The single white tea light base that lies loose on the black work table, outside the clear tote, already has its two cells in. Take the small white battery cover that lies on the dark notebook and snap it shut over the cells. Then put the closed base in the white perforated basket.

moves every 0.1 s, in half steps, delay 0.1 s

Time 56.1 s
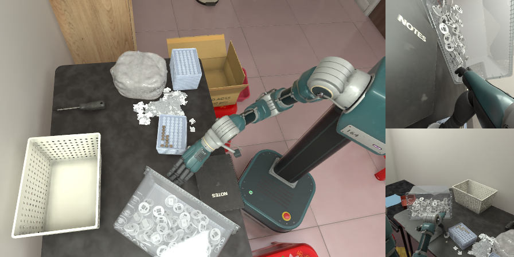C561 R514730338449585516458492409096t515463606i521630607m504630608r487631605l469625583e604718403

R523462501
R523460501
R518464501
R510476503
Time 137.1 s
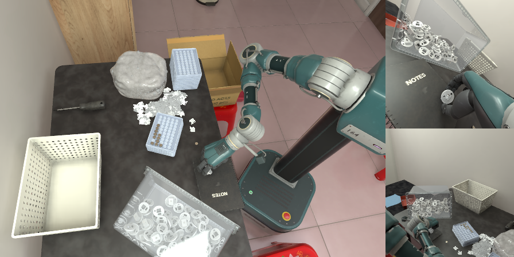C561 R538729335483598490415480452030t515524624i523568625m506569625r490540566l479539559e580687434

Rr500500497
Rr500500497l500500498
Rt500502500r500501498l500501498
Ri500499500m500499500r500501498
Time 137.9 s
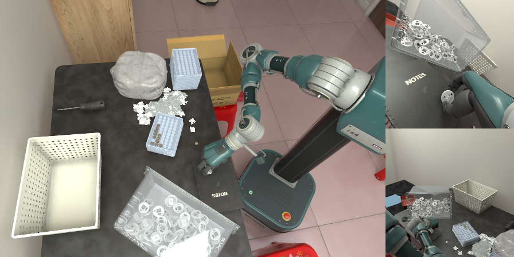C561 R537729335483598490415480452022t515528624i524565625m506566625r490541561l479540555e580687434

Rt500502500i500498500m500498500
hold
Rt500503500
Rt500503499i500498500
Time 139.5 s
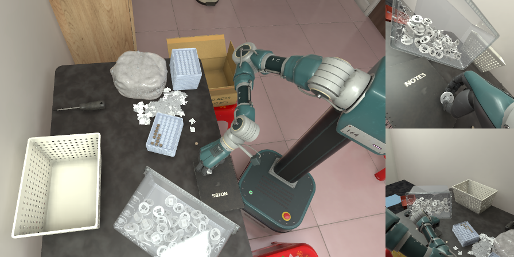C561 R537729334496600497413495451018t515530624i523562625m506563625r490541561l479540555e572685431

Rt501503500
R502498499502500499500t500503500
Ri500498500m500499500
hold
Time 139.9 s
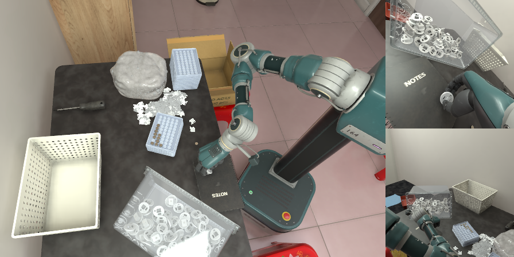C561 R537728334499600498413498451016t515531624i523562625m506563625r490541561l479540555e570684430

R502500499i500498500m500498500
Rt500503499i500497499
hold
hold
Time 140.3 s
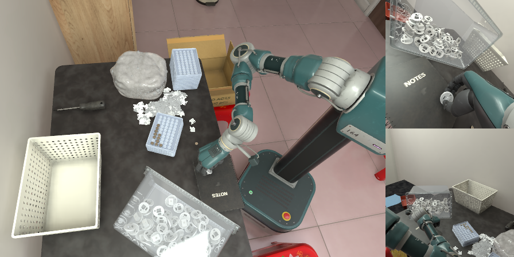C561 R536728334499600499413498451014t515532624i523561625m506562625r490541561l479540555e570684430

Ri500498500
hold
hold
R503502500498500504500
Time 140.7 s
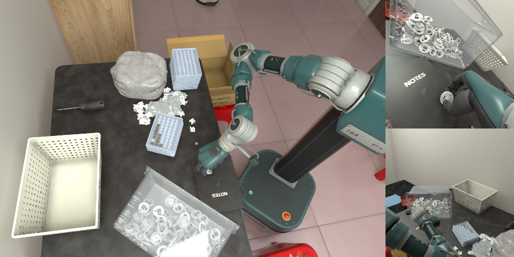C561 R536728334499600498413498451014t515532624i524561625m506562625r490541561l479540555e570684430

R504502499496500508500m500498499
R506502501494500512500
R504502499495498511500t500502500m500499500
R503502500497500507500t500501500i500499500
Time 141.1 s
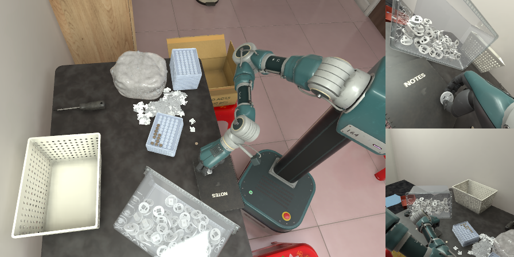C561 R537728334493600495413492451014t515532624i524560625m506561625r490541561l479540555e573685431

Rt500499500i500501500m500501500
Rt500499500i500502500m500502500
Rt500498500i500503500m500503500
R502502499t500497500i500503500m500503500
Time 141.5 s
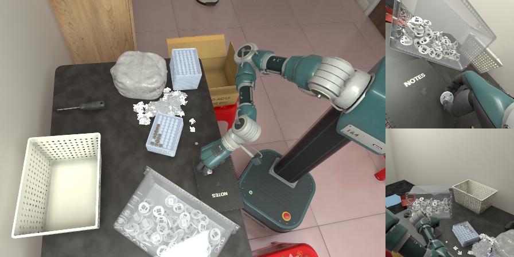C561 R537728334491599495413490452016t515531624i524562625m506563625r490541561l479540555e574686432

Rt500494500i500507500m500506500r500500501l500500501
Rt500493500r500500502l500500502
Rt500496500r500499503
Rr500500502l500500502
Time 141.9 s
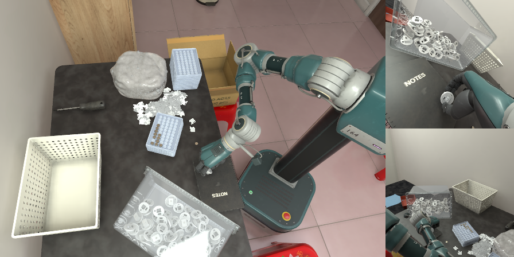C561 R537729334491599495413490452029t515524624i524568625m506569625r490541562l479540556e574686432

Rr500500502l500500502
Rr500500502
hold
Rl500499501
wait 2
R499498498506498488500
R496496495512498476500
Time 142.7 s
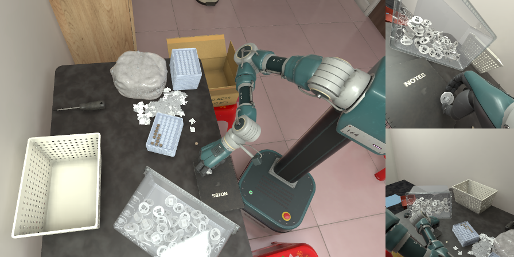C561 R537729334492600495413490451030t515524624i524569625m506569625r490540566l478539559e574686432

R494496495518498470500
R495498494521498468500e432466468
R495498496521500465500
R495498496520500466500
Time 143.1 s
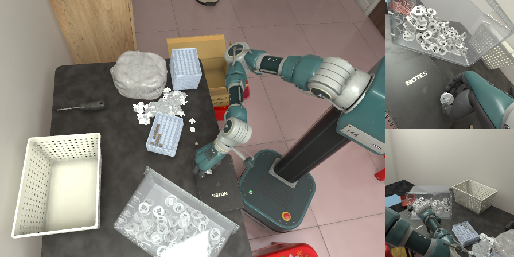C561 R536728334513599508414515451030t515524624i524569625m506569625r490540566l478539559e563681426

R496500495520500466500
R496500495520500466500
R496500495518500470500
R498502497516500474500
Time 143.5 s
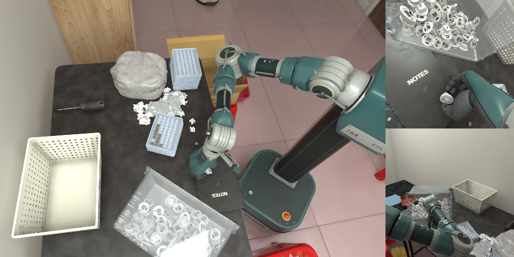C561 R536728334536591521421542455030t515524624i524569625m506569625r490540566l478539559e553677418

R502502499508500484500
hold
Ri500502501m501501501
hold
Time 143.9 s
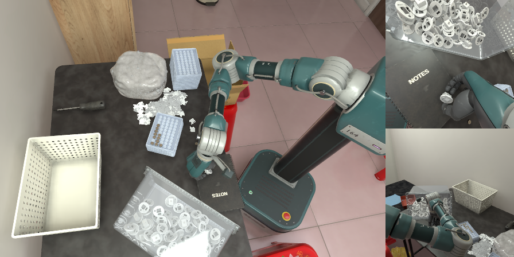C561 R536728333545586525426551457029t515524624i524568625m506569625r490540566l478539559e550678413

Ri500503501
hold
R504504502m500502500
R506504505i501501500m500501500
Rt501502500i500499500m500499500
Rt501504500i500498500m500497500r500501498l501500498
R503506500r500500497
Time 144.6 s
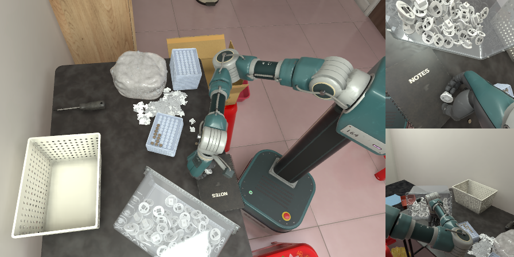C561 R536728334545586525426551457029t515524624i524568625m506568625r490540566l478539559e551678414

Ri500499500m500498500l501500497
R502504499t500502500i500499500m500498500r499500497
R502504499t500502500i500499500l500501498
R500504500m500499500
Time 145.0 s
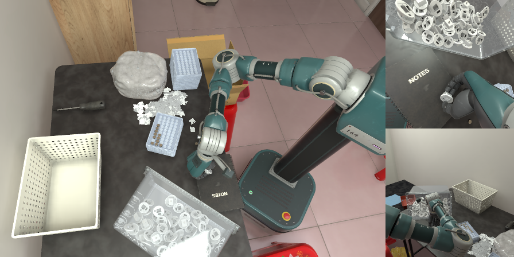C561 R536728334545586525426551457021t515528624i523564625m506564625r490540562l479539557e551678413

R500504500t500502499i500499500m500499500r500501499l500501499
Rt500502499
hold
Rt500501500
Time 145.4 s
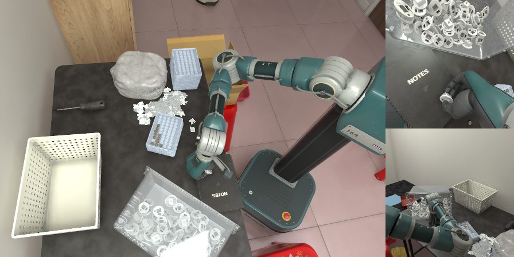C561 R535729333545586525426551457016t516530623i523562624m506562624r490541561l479540555e551678413

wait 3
Rm500500501
Rt500501500i500500501
hold
hold
Rt500502500i500499500m500499500
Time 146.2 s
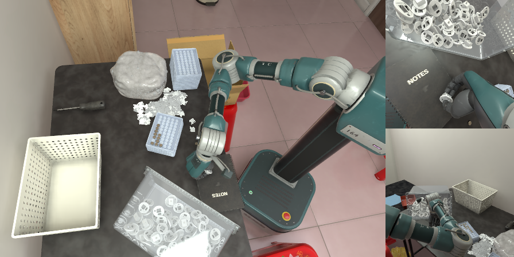C561 R535729333544586525426551457015t516531623i523561625m506561625r490541561l479540555e551678413

hold
hold
Rt500503500
hold
Rm500499500
Ri500499500
Rt500503499i500498500m500498500
hold
hold
Rt500504499
hold
hold
hold
hold
hold
hold
hold
hold
hold
hold
hold
hold
hold
hold
hold
Ri500499500
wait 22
Rt501504499
hold
Ri500500499
hold
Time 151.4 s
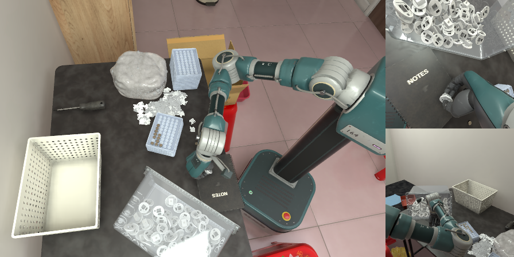C561 R535729333545586525426551457013t516532624i523559625m506560625r490541561l479540555e551678413

Rt500504499
Rt501509498i500497500m500497499
Rt502520493i499491497m499492496
R504502499500500500500t503530487i498486495m499486493r500501498l500500498
Rt504533485i497484494m499485492r500501497
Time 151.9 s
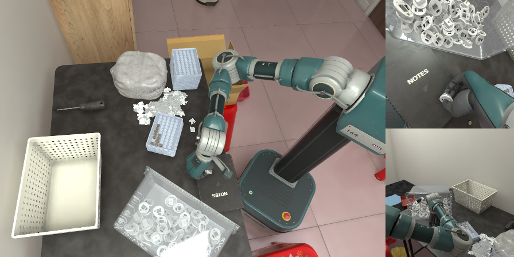C561 R535729334545586525426551457011t516533624i523559625m506559625r490541561l479540555e551678413

Rl500501498
Rr500501497l500501498
hold
Rl500501498
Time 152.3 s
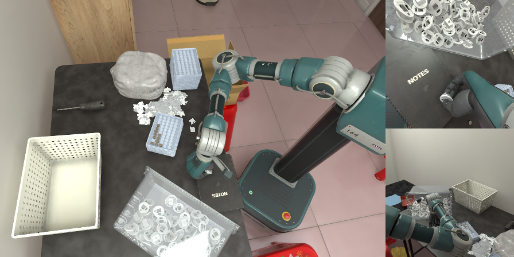C561 R536729333545586525426552457010t516534624i522559625m507559625r490542557l478541552e551678413

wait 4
Rt503529487i499486495m498487494
Rt502521492i499491497m499490496r500501499
Rt502516494i500493497m499493497
Rt501509498i499497499m500496499r499501498l500501498
R503502500497500507500t500503500i501500500m500499500r499500499l500500499
R504502502494500512500r500499502l501499501
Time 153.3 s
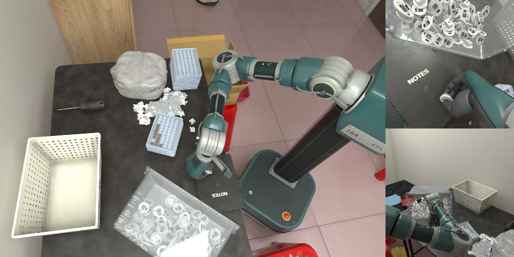C561 R536729333545586525426552457011t516533624i524559625m506559625r490544555l478542550e551678413

R507502503492500516500r500499504l501498503
R508502504492500516500m500499499r500499504l501498504
R507502503492500516500i499500500r500499503
R507502503491500514500l501500502
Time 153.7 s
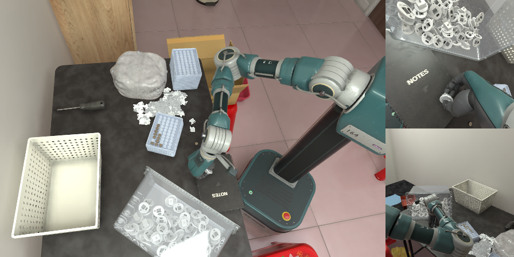C561 R536729334537590521422543455013t515531625i524559625m507560625r490542558l478541552e552677416

R507502503491500514500t501505498
R504502502492500513500r500500501
R504502502
R503502500498500504500
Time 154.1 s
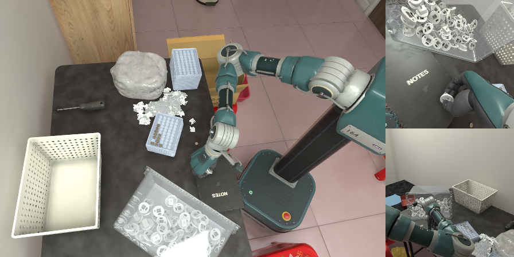C561 R536729334529595516418533453013t515532624i523560625m507560625r490542560l479541554e555677420

hold
hold
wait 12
Rt501503500m500499500
Rt500501500i500499500m500499500
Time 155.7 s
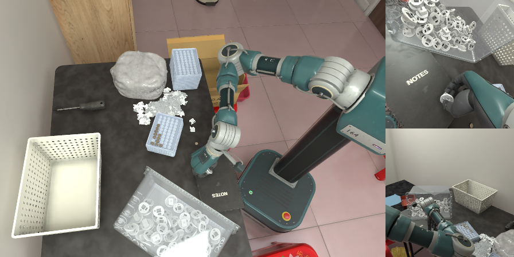C561 R536729334527595515418531453013t516532624i523560625m507560625r490542560l479541554e555677421

Rt500499500i500501500m500501500
Rt500498500i500502500m500502500
Rt500498500i500504500m500503500
Rt500497500i500505500m500503500
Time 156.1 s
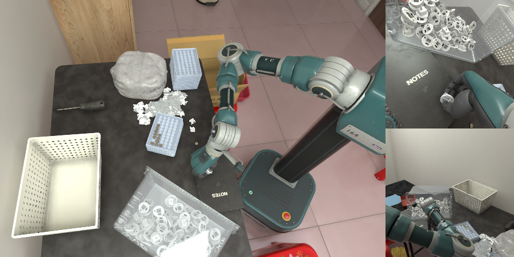C561 R536729334527595515418531453016t515530624i523560625m507562625r490542560l479541554e555677421

Rt500492500i500512501m500510500r500500502l500500501
Rt500492500i501514501m500512500l500499503
Rt500496500i501515501m500512500l500498503
Ri501513501m500509501r500500502l500499503
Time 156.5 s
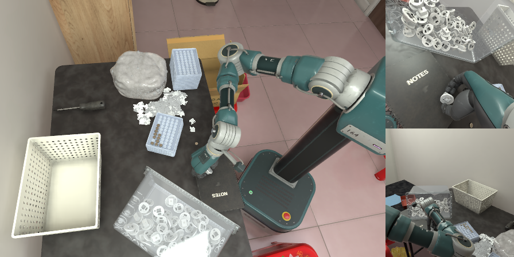C561 R536729334527595515418531452030t515522624i523566625m507569624r490542562l479540556e555677421

Ri501512501r500500502
Rr500500502l501500502
R500504500i502511501
Rr500499501
R500502500r500499501
Ri502509502m499503502
R503502500499500506500m499502502r500499501
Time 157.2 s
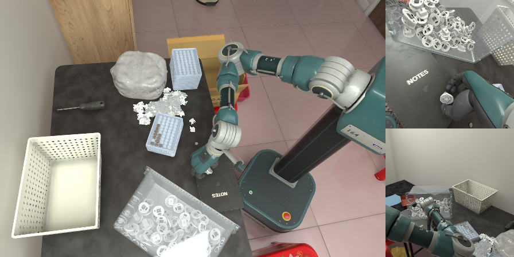C561 R536728334527595515418531452035t515523624i524573624m506574625r490541565l479539559e555677421

R507502503491500519500m499501502
R510504503484500529500i501506501m500500501
R511502505480500534500
R510500503480500534500i500502501m501498500e555518539
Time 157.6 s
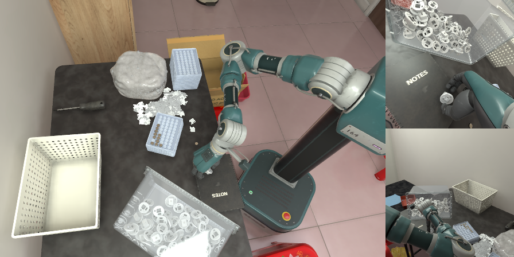C561 R536729334516598509415519451038t515523624i525576626m505575627r490540566l479539560e559678425

R510498503480500534500i499497500m501497499e560520538
R508498504482500530500i499493499e557520531
hold
Ri500496499
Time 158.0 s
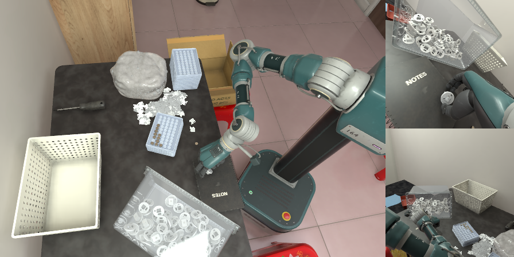C561 R537729334494600496414493450036t515523624i524576626m507572626r490540566l479539560e570682432

R500500497i500498500
hold
R502500499500500503500i500499500m500498500
R504498502497496507500t500502500i500498500m500497500
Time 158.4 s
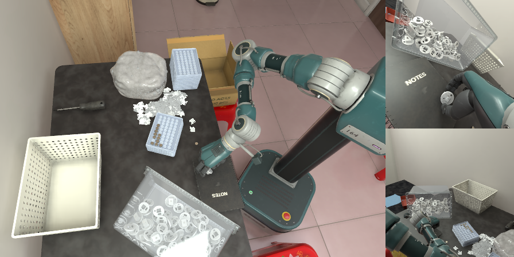C561 R537729334492600495414490450034t515523624i524571626m507572626r490540566l479539560e572683432

R508498504494492512500t499500500m500498500
R508498504492492513500t500501500
R507502503494496509500t500504499i499497499m500497499r500500498l500500498
R503502500496500505500t500499500i500499500m500499500r500501500l500501500
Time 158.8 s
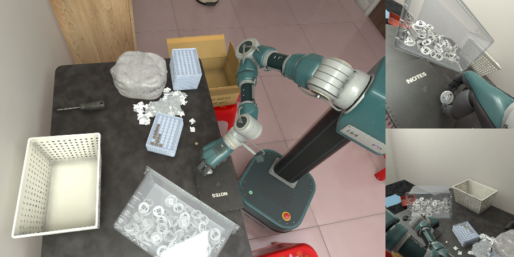C561 R538729335485598491417483448031t515523624i524570625m507569626r490540566l479539560e576683435

Rt500504499i500498499m500497499r500500499l500500499
Ri500499500r500501498l500501499
Rt500500501i500500501m500499500r500500501l500500501
Rt500502501i500497501m500496501
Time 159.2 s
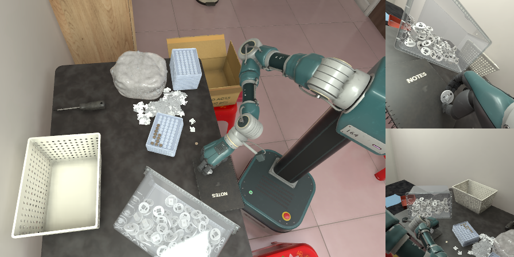C561 R538729335483598489417480448025t515527624i524567625m507567625r490540565l479539558e578684436

Rt500502501i500496501
R502500499t500505500i500493500m500495500
Rt500505500i500493500m500499500
Rt500502499i500497499m500498499
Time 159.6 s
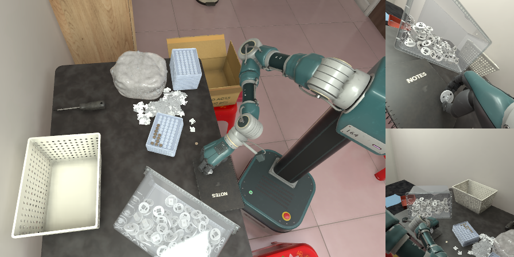C561 R538729335483598489417480448020t515528625i524564626m507563626r490540566l479539560e578684436

Rt500504499i499497499m500497499r500500498l500500498
Rr500500497
Rt500504499i499496499m499496499l501500497
Rr500500497
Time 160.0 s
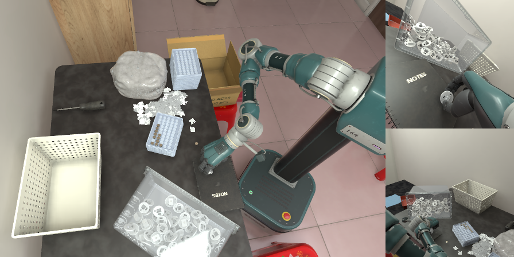C561 R538729335483598489417480448017t515530624i524563626m507562625r490540565l478539558e578684436

Rt501504499l500501498
hold
Rr500501498l500501499
hold
Rt500502500i500498500m500499500r500500499
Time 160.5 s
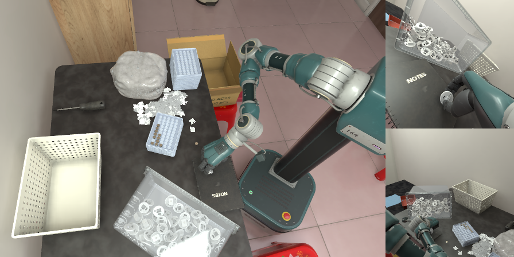C561 R538729335483598489417480448015t515531624i523561626m506560625r490541561l479540556e578684436

Rt500501500i500499500m500499500r500499501
Rt500499500i500501500m500501500
Rt500498500i500502500m500502500
Rt500497500i500503500m500503500
Rt500497500i500503500m500503500
Rt500493500i500507499m500507500r500500501l500499501
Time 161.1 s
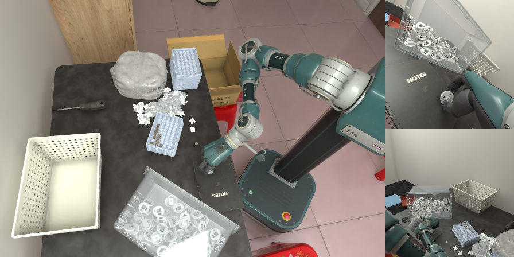C561 R538729335483598489417480448019t515529624i524563626m506563625r490540562l479541555e578684436

Rt500493500r500500502l500500502
Rt500496500i500504500l500500502
Rt500500501i500501500r500500502l500500502
Rr500500502
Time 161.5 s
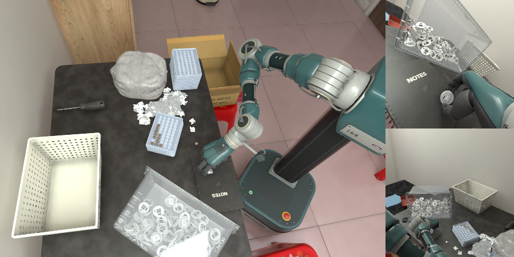C561 R538729335483598489417480448031t515523624i524570625m506570625r490540564l479540558e578684436

R500498497i500499500
R499498498r500500502l500499501
R499498498
R500498497t500500499
hold
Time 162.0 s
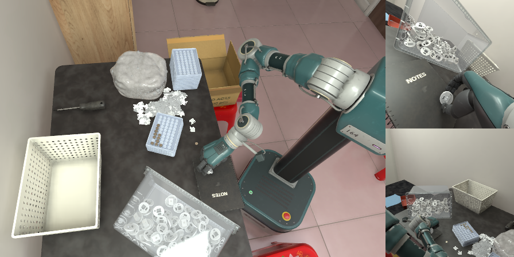C561 R537729335483598489417480448030t515524625i524569625m506570625r490540566l478539559e578683436

hold
hold
hold
R500496497508502487500
R496496495516502474500
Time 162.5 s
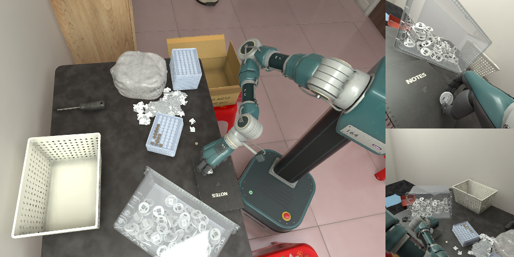C561 R537728335483598489417480448030t515524624i524569625m506570625r490540566l478539559e578684436

R493494493523502466500
R495496494523500464500
R496498495523500464500e427458461
R496500495521500465500
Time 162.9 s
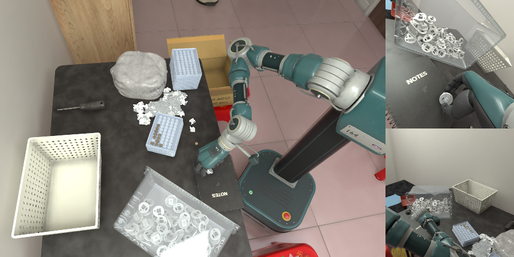C561 R537728334504600502415505448030t515524624i524569625m506570625r490540566l478539559e564678429

R495500494521500465500
R495500494521500465500
R496500495519500469500
R498502497517500473500
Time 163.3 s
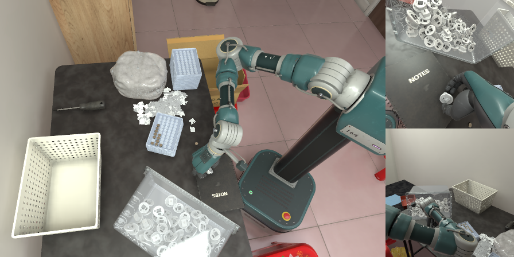C561 R537728334529594517420533451030t515524624i524569625m506570625r490540566l478539559e552672421

R502502499512500479500
R502502499508500484500
Ri500501500
Rm501500500
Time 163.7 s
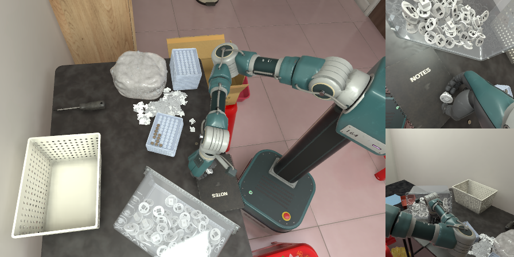C561 R537728334543587526426550455030t515524624i523568625m506569625r490540566l478539559e548673415

Ri500502500
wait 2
R505502504500500503500i501502501m500501501
R508502504497500507500t500502501i501500501m500499501
R509504506496500508500t500503500i500500501m500499500r500500499
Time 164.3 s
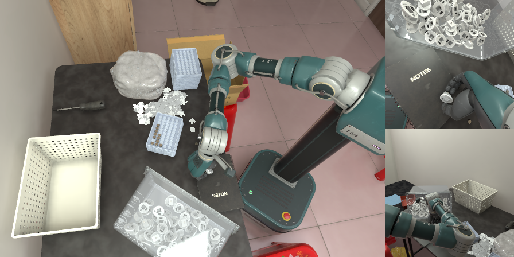C561 R537728334544586526427551455029t515524624i523568625m507569625r490540566l478539559e548673415

R508504504494500509500t500504499i500499499m500498499r500500497l501500498
R504504502t500505499i500498499m500497499
R502504499498500504500i500499500r500500497l501500497
Rr500500498l500501498
